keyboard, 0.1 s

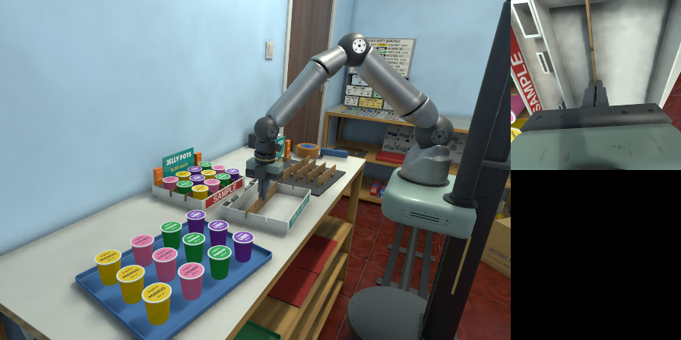R 43 458 975, 0 100 0, 92 0 -40, 2. Base. Camera 1262, 1 35 94, 100 -4 0

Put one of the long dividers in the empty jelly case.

> z20
